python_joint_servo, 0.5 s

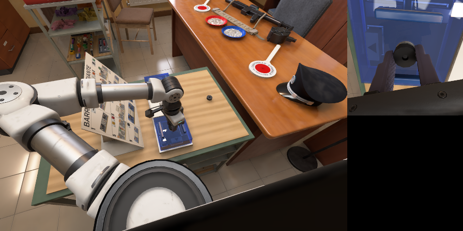R joints -49 100 102 136 91 75 167, 559 -97 105, 0 0 -100, 95 30 0, 29. Torso joints 608. Base. Camera 239 -18 668, 54 -15 -83, -26 -97 0
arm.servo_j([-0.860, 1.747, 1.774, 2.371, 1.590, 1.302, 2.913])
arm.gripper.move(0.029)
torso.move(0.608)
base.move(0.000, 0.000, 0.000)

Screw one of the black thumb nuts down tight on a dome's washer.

arm.servo_j([-0.860, 1.747, 1.774, 2.372, 1.590, 1.302, 2.873])
arm.gripper.move(0.039)
